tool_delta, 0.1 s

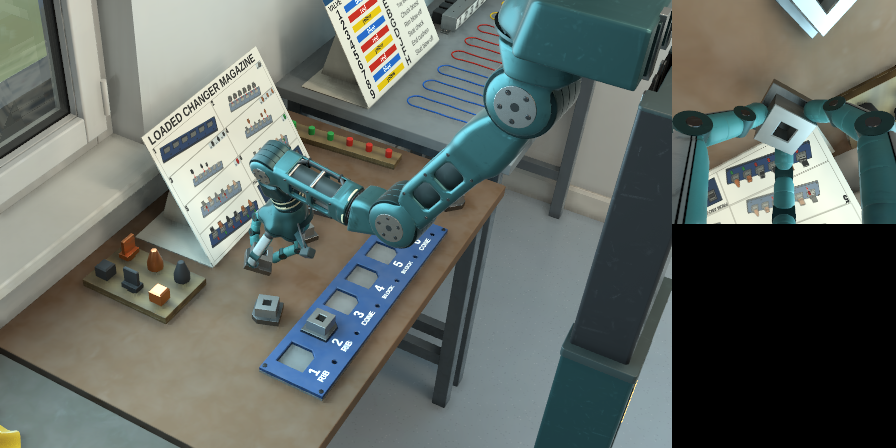R -86 1191 1364, -37 92 12, -93 -37 -6, 39, tips 0 -25 151, 25 15 152, -25 15 152. Base. Camera 1264, 3 63 77, 100 -5 0

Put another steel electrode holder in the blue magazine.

R513509491493490538485t500516492i475486487m526485486
